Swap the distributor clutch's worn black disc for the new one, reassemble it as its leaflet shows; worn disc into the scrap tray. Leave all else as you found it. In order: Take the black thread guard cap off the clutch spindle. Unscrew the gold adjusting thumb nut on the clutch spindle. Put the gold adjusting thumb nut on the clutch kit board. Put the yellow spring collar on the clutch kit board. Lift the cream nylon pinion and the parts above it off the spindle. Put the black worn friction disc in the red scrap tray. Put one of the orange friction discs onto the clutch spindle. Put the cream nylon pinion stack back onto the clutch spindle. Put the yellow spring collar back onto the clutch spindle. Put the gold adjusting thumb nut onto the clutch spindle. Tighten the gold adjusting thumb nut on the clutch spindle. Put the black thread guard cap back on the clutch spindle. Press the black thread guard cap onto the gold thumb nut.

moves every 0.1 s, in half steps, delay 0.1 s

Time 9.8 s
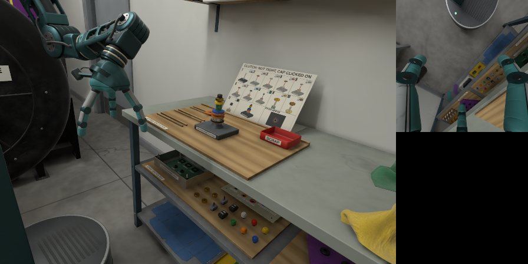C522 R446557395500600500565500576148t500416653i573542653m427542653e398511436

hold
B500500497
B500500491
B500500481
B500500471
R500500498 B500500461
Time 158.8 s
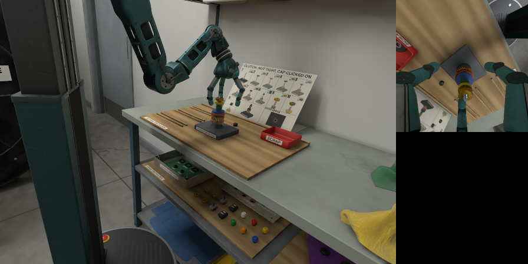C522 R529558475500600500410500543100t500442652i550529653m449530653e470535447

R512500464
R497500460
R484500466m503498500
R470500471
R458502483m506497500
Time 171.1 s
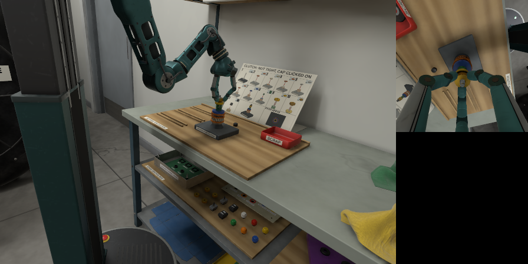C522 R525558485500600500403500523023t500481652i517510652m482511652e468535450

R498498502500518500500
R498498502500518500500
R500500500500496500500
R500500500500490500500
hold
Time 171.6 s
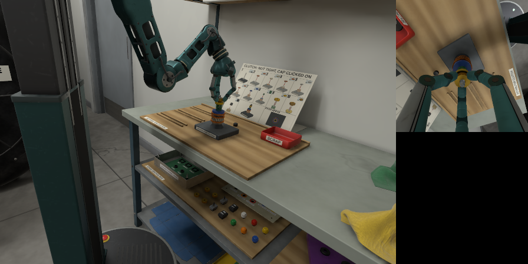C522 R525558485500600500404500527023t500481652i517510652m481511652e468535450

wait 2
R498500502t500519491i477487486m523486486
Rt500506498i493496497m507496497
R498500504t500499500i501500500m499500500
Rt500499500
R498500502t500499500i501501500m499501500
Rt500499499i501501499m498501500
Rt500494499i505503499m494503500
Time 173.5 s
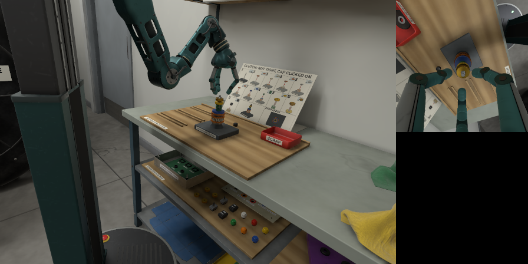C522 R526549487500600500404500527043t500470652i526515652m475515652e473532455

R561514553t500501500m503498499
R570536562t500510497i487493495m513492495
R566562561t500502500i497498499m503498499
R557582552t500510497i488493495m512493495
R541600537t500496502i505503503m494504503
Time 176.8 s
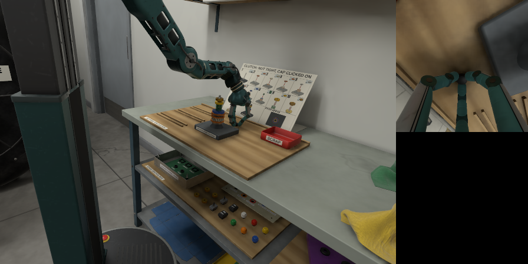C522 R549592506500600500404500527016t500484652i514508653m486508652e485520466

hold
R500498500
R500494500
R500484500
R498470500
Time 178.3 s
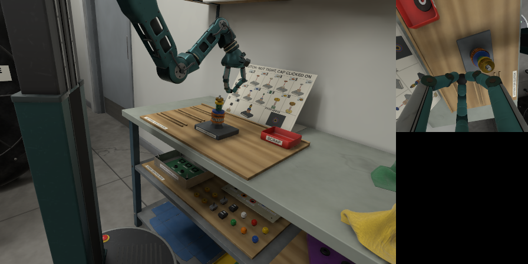C522 R532548492501600500400501502015t500484652i514508652m486508652e476530456

R450490456498476502500
R468502472500484502500
R484514486500492502500
R493520495
R498514498
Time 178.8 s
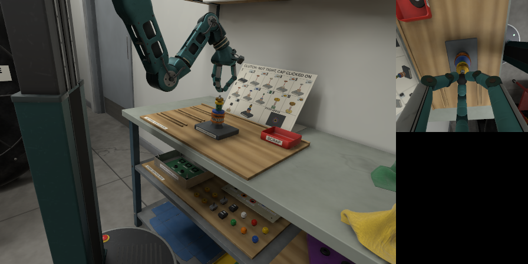C522 R524549485500600500401500490015t500484652i514508652m486508652e470534450

R500506500
hold
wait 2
R500502500
R500506500
R500510500
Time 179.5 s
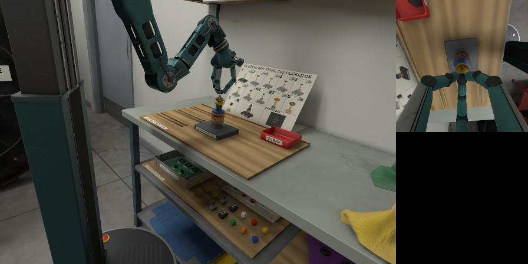C522 R524550485500600500401500490015t500484652i514508652m486508652e469535449

R500510500
R500508500
R500506500
R500504500
R500504500
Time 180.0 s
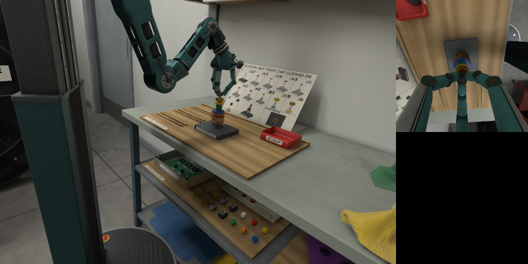C522 R524552485500600500401500490015t500484652i514508652m486508652e469535448

hold
hold
hold
R500502500i485493492m514493493
R500506500t500507496i489494494m511495494
R500506500t500502499i496498498m504498498
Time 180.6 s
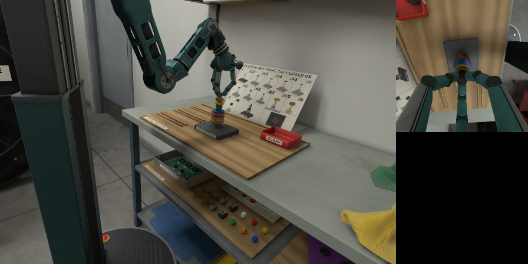C522 R524553485500600500401500490016t500484652i514508652m486508652e468535448

R500506500t500499500i501500500m499500500
Rt500499500
Rt500498500i501501500m499501500
Rt500498500i502501500m498501500
Rt500494500i506503500m495503500
Rt500493500i507504500m493504500
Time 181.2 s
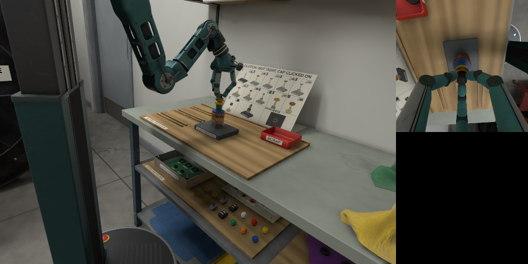C522 R524554485500600500401500490022t500481652i516509653m483510653e468536448

hold
Rt500497500m497502500
hold
hold
R500490500
R500482500t500503500i497498500m503498500
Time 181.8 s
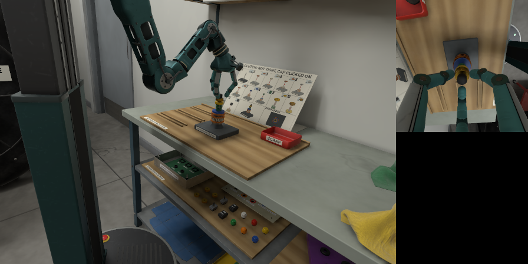C522 R524554485500600500401500490036t500474652i523513653m477513653e468535448

R500476500t500505500i495497500m505497500
R500478500i495497500
R500486500t500505500i495497500m505497500
Rt500505500i495497499m505497499
Rt500505500i495497499m505497499
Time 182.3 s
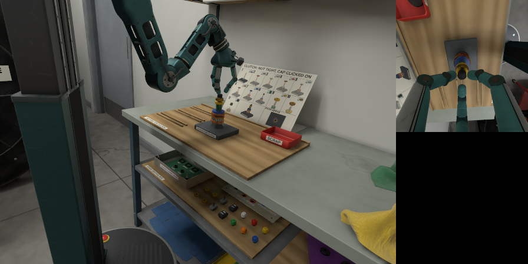C522 R524549485500600500401500490023t500480652i517510653m483510653e470534450

Rt500505500i495497500m505497500
Rt500505500i496498500
Rt500505500i496498500m504498500
Rt500505500i495497500m505497500
Rt500505500
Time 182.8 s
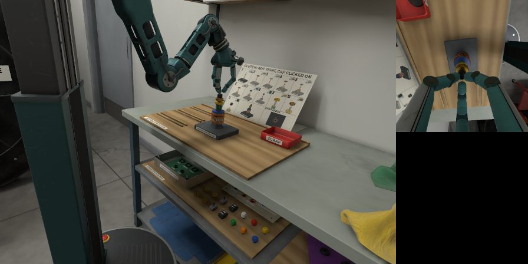C522 R524549485500600500401500490008t500488652i511506653m489506653e470534450

Rt500505500i495497500m504497500
Rt500505500i495497500m505497500
Rt500504498i493496497m507496497
Rt500505497
Rt500506497i493496496m507496496
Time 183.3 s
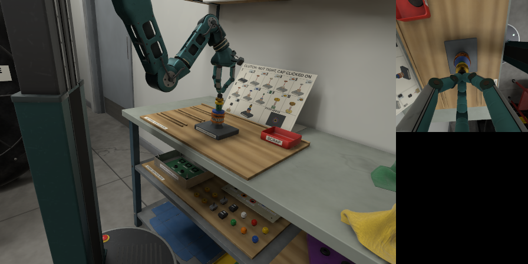C522 R524549485500600500401500490000t500492653i507504653m493504653e470534450

R500506500
R500512500
R500518500t500505498
R500520500
R500526500
R502530500
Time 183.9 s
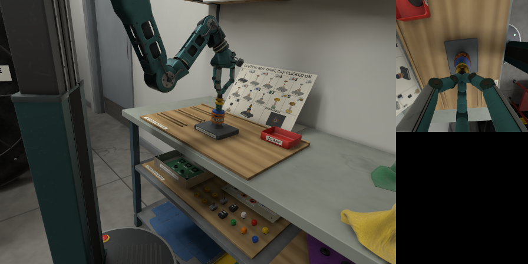C522 R524550485501600501401501490000t500492653i506504653m493504653e469535449

Rm506497497
Ri494497497
R502528502
hold
Rt500504498
R502518502
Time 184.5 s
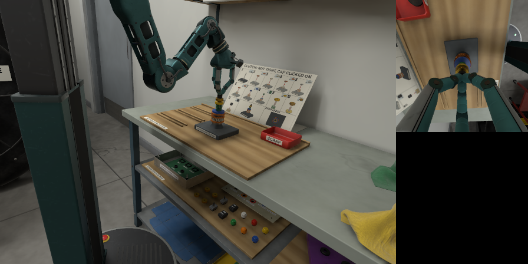C522 R524550485501600501401501490000t500493653i507504652m493504652e469535449

R502508502i495497498m505497498
R502498502t500498499i500500499m500500499
R500490500t500488500i510506500m490506500
R500488500t500481500i516509500m484509500
Rt500484500i515509500m485509500
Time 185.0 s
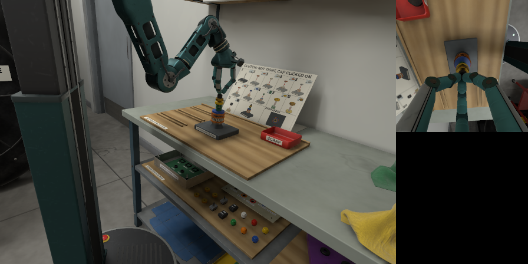C522 R525549485500600500401500490017t500482653i514508652m486508652e470534450

hold
hold
Ri501501500m499501500
hold
Rt500501500
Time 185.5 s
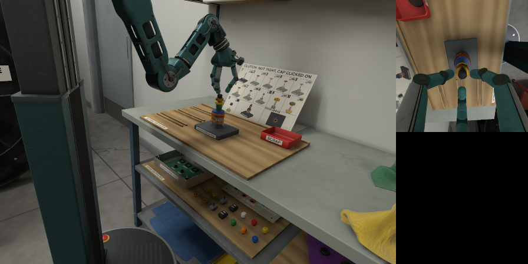C522 R525549485500600500401500490037t500473652i523513652m477513652e470534450

R500502498
R500510498
R500518500t500503500i498499500m502499500
R500522500t500505500i496498500m504498500
R500522500t500505500
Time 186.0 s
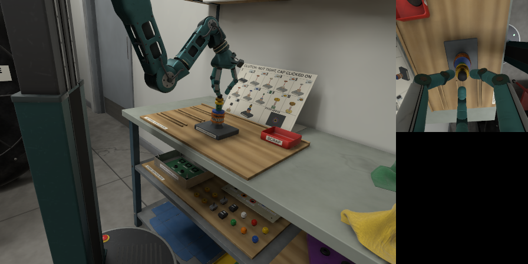C522 R525552485500600500401500490033t500477652i522513652m478513652e469535449

R500514500t500505500i496498500m504498500
Rt500505500i496498500m504498500
Rt500505500i496498500m504498500
R500500500t500505500i496498500m504498500
Rt500505500i496498500m504498500
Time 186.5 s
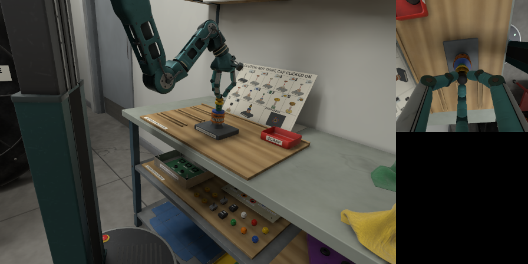C522 R525554485500600500401500490019t500484653i516509652m484509652e468535448

Rt500500499i496498500m504498500
Rt500503498i497498498m503498498
Rt500507496i492495495m508495495
Rt500512495i488493493m512493493
Rt500512495i487492493m513492493
hold
R498496500
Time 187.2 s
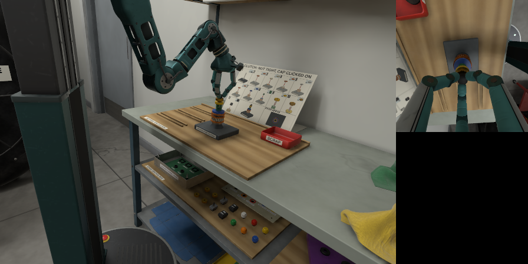C522 R525554485500600500401500490015t500485652i515508652m486508652e468536448

R498494500
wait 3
R498498500t500506498i493496497m506496497
R500502500t500501500i499500500m501500500
Rt500499500i501500500m499500500
Rt500498500i501501500m499501500
Rt500498499i502501499m498501499
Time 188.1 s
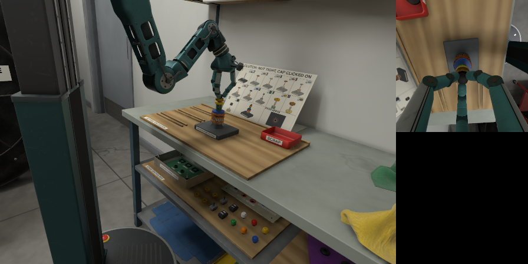C522 R525554485500600500401500490019t500484653i516509653m484509653e468535448

Rt500498499i502501499m498501499
Rt500491500i507504500m493504500
hold
Ri504502501
hold
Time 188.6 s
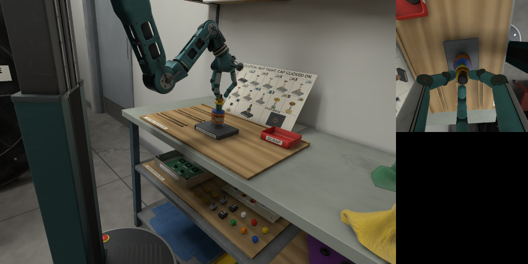C522 R525554485500600500401500490034t500475653i522513652m478513652e468535448

hold
R500490500
R500476500
R502452502
R507436505t500498500i502501500m498501500
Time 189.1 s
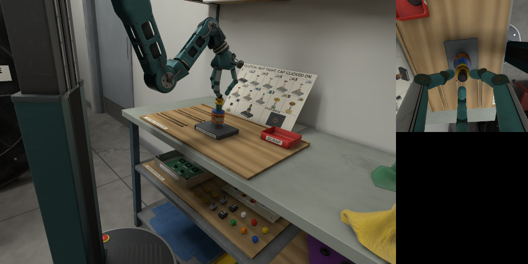C522 R525549485500600500401500490036t500474653i523513653m477513652e470534450

R518430512t500492500i507504500m493504500
R524434517t500488500i510506500m490506500
R522450515
R515470510
R507486505500498500500
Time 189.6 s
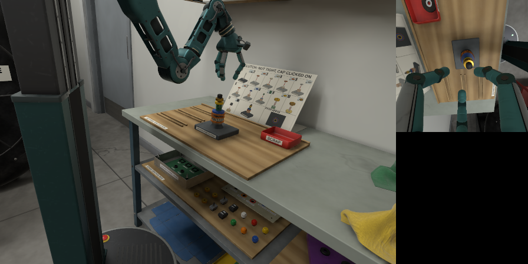C522 R529535489500600500401500490059t500462653i532519653m467519652e480527458

hold
hold
hold
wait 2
R500502500
hold
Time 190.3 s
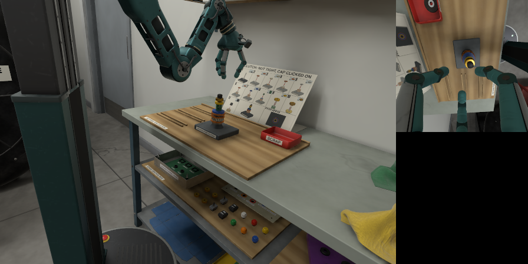C522 R530534489500600500401500489060t500462653i533519653m467519652e480527459

hold
hold
hold
hold
hold
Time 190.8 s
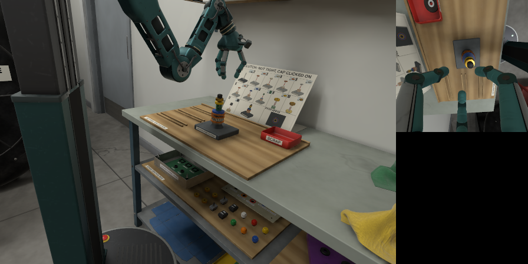C522 R530534489500600500401500489060t500462653i533519653m467519652e480527459

hold
hold
hold
hold
hold
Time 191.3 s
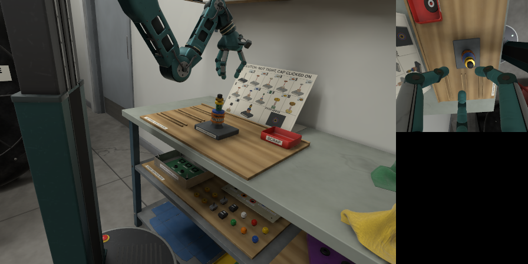C522 R530534489500600500401500489060t500462653i533519653m467519652e480527459

done
